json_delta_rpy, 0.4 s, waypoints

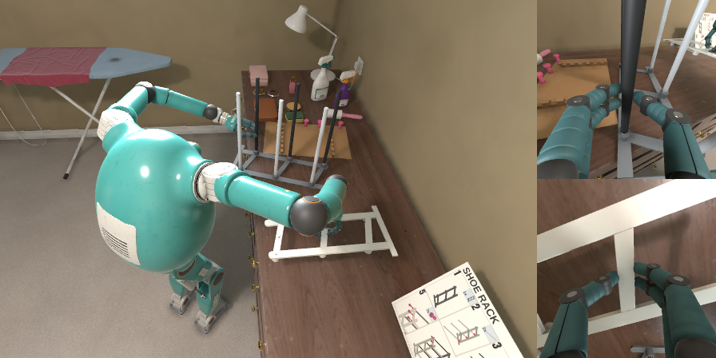R 241 -535 108, -10 -5 -99, -38 92 0, 16, tips 0 -17 144, 12 16 146, -12 16 146. L 556 -16 135, 25 -93 -27, -97 -26 0, 13, tips 0 17 146, 12 -13 147, -12 -14 147. Base. Camera -471 -692 1105, 60 34 -72, 53 -84 4

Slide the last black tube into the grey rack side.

{"right": {"position": {"x": 0.0, "y": 0.0, "z": 0.6}, "rotation": {"roll": -0.1, "pitch": -0.1, "yaw": 0.0}, "grip": 0.01, "thumb": {"thumb_x": 0.0, "thumb_y": 37.6, "thumb_z": -23.5}, "index": {"index_x": 0.0, "index_y": -31.8, "index_z": -17.4}, "middle": {"middle_x": 0.0, "middle_y": -31.9, "middle_z": -18.0}}, "left": {"position": {"x": -2.8, "y": -5.1, "z": -0.3}, "rotation": {"roll": 0.0, "pitch": 0.0, "yaw": 0.2}, "grip": 0.00, "thumb": {"thumb_x": 0.0, "thumb_y": -38.7, "thumb_z": -27.4}, "index": {"index_x": 0.0, "index_y": 30.4, "index_z": -18.2}, "middle": {"middle_x": 0.0, "middle_y": 31.6, "middle_z": -18.3}}}
